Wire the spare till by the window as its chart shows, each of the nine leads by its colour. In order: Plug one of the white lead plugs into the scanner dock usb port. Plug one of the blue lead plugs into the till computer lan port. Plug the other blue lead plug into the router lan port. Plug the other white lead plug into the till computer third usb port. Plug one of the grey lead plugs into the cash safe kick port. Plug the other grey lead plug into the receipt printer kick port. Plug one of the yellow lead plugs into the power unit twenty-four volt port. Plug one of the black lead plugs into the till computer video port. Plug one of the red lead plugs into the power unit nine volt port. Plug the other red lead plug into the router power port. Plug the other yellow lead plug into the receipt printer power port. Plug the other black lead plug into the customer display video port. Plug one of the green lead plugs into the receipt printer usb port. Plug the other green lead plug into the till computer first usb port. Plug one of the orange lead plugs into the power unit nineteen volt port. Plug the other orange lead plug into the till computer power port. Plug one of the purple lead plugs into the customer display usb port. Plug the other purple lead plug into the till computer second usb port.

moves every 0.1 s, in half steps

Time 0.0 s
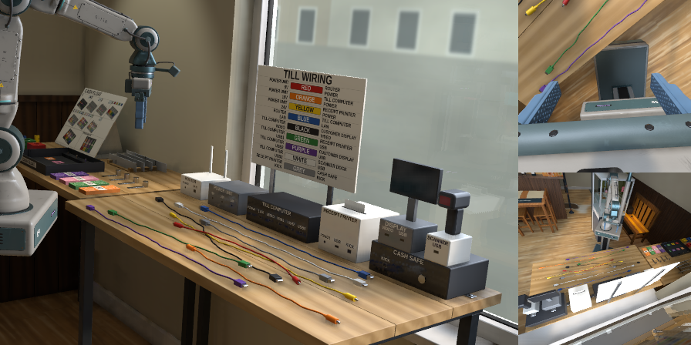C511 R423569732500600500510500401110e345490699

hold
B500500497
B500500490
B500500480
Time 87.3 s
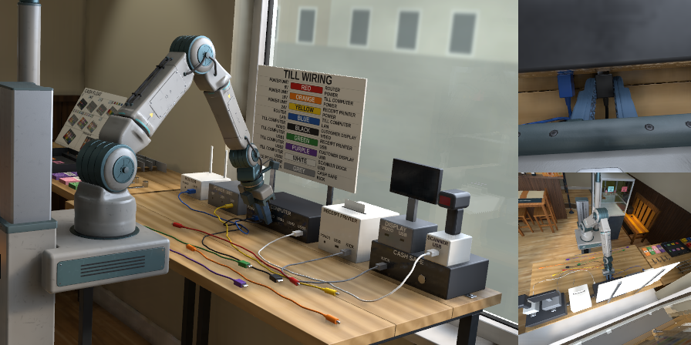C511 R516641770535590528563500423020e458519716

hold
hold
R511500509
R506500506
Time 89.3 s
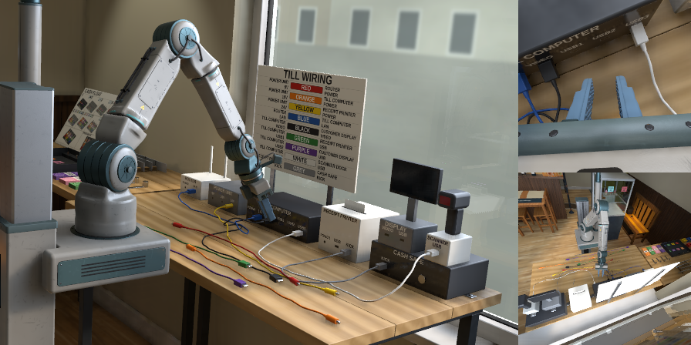C511 R518632745543589515532500405027e447510712

R521492379498554500500
R519496383500556500500
R519500385500556500500
R517502385498554500500e502504506
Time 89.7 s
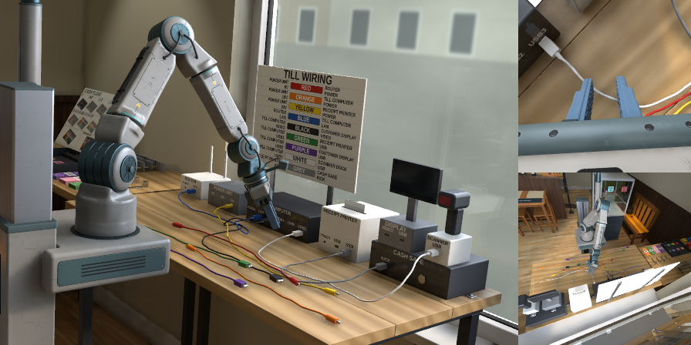C511 R522632719545589497491501400027e444509712

R515500387498554500500e508506504
R517500387498554500500
R515502387498554500500
R514504387500554500500
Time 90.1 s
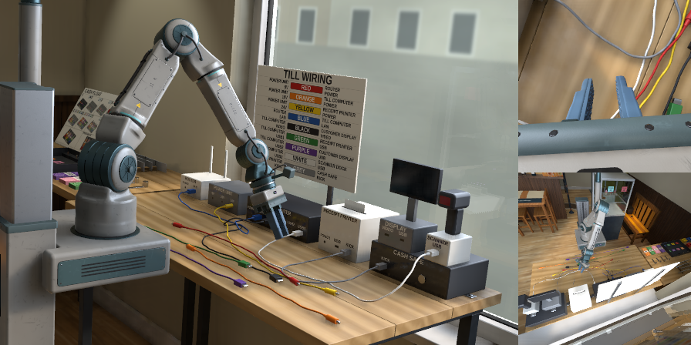C511 R526632695540589479452500412027e447511713

R514502387500554500500
R513502385498554500500
R513506385498554500500
R512510393500546500500
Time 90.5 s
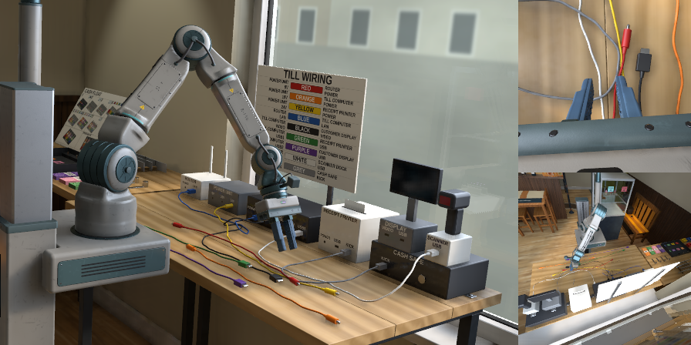C511 R529633670528589465422500438027e457515711

R509516409500534500500
R508516431500522500500
R505514454498514498500
R502508472
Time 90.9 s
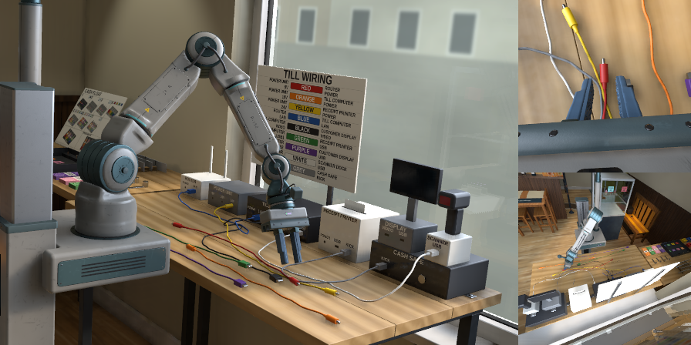C511 R530636657523589460413500451027e466518708

R501504488500502500500
hold
R500500500
hold
